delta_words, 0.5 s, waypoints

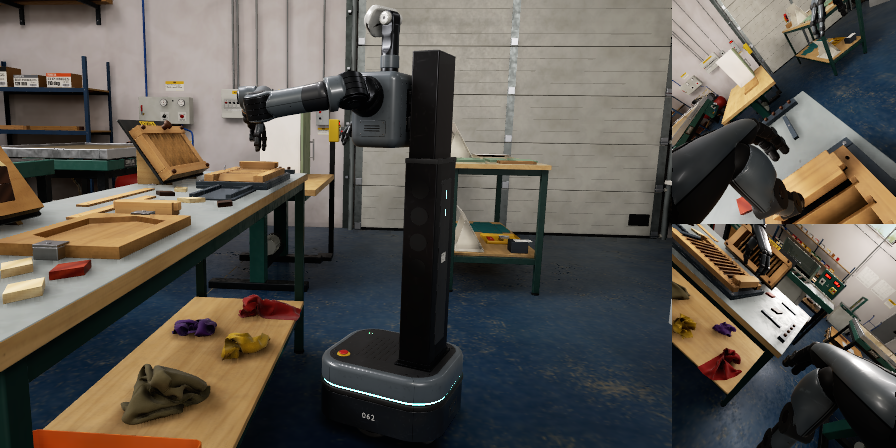R 97 57 2583, -1 100 0, -100 -1 -3, 96, tips 16 -14 121, 29 107 123, 6 106 124, -13 40 68. L -303 75 2255, 2 100 0, -8 0 -100, 56, tips 17 -10 123, 27 -83 125, 6 -83 124, -13 -40 67. Base. Camera 1051, 0 17 99, 100 -2 0

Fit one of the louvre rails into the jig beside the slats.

R left 12 near 9 ccw 2 close 12t501511502i499484502m500489500r500500499 L left 3 near 9 ccw 2 close 10t500495500i500505500m500505500r500500500 B500500500
